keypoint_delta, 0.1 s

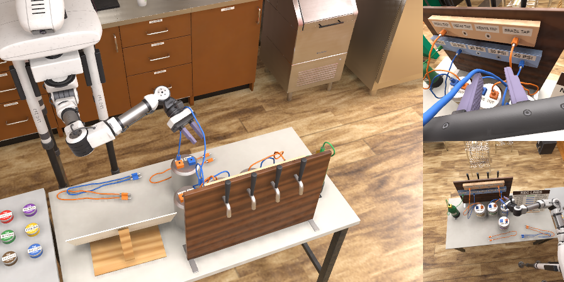R -42 1266 1275, 64 46 -61, -66 -7 -75, 35. Base. Camera 2450, 1 71 71, 100 -1 0

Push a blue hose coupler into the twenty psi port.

R500500500 B491527500
